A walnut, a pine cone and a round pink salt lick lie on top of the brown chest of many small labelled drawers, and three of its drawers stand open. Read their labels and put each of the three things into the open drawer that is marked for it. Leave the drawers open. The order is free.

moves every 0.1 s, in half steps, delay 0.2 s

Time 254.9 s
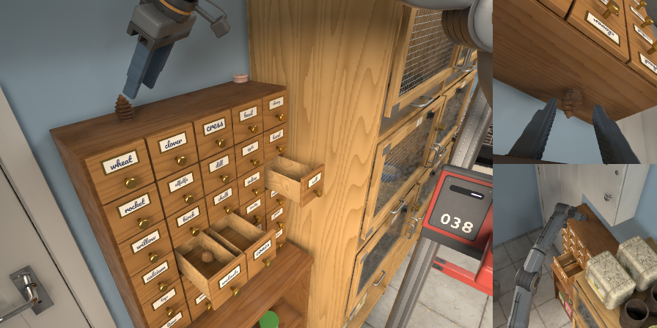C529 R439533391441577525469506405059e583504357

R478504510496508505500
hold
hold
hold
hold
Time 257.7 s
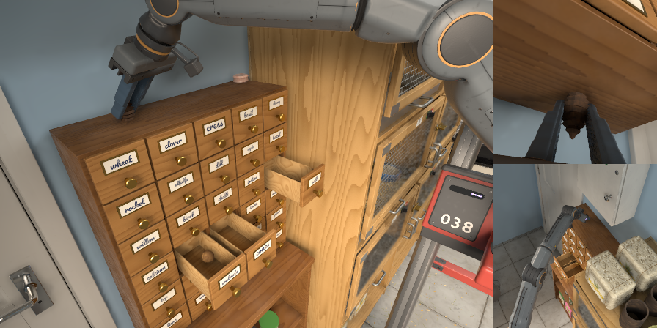C529 R426546397438574526461501408030e572512361

hold
R501486498501498498500
R507468495503494497500
R519452490507488492500
R534448482509484489500
R560464465510484488500
R583484450512482486500
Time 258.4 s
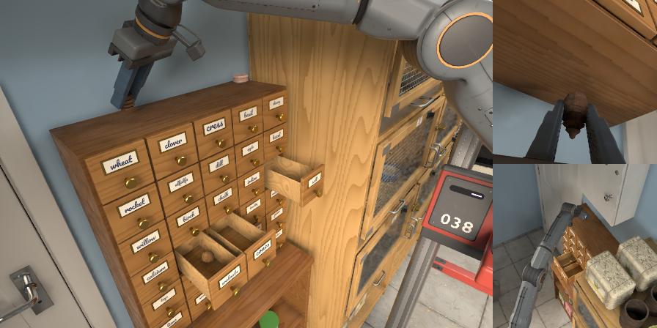C529 R428539396440576525467505406030e572513361

R594496444512482486500
R592502445510482485500
R592502445510480485500
R595504448512480484500
R594516449512480484500
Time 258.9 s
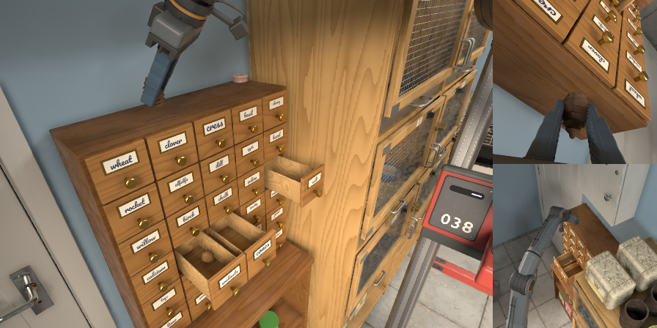C529 R451536383444579524485519403030e592499354

R592530455514478483500
R583552469516476482500
R570572481514476481500
R551590496513478482500
R537598509513478485500
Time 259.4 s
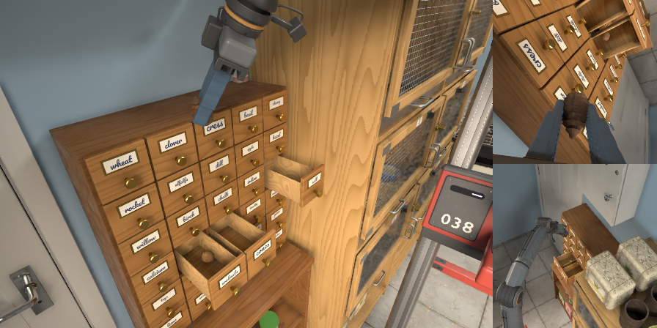C529 R475544372451584524509533406030e614490349

R527602518513480485500
R523602520512482486500
R520602520512482486500
R521602521512482486500
R521604521512482486500
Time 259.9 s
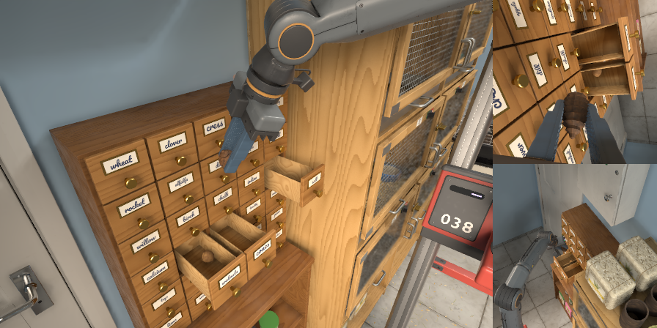C529 R484572375458587526532541415030e618490349

R520602523510482488500
R519600521510482488500
R516602522513482488500
R512594523513482488500
R506586524510484488500
